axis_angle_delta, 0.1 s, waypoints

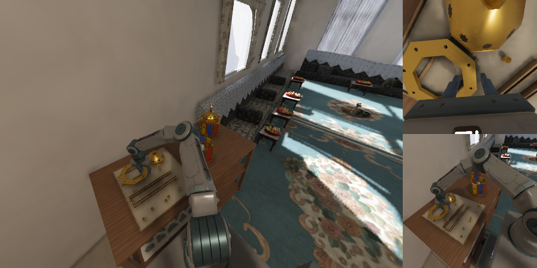R 645 16 40, 0 -1 -100, -70 -71 1, 50. Base. Camera -13 121 795, 58 -54 -61, -68 -74 1

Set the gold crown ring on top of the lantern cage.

position: 0.1 0.0 -0.8; rotation: 0.15 -0.34 -0.93 0.5
base: 0.0 0.0 0.0
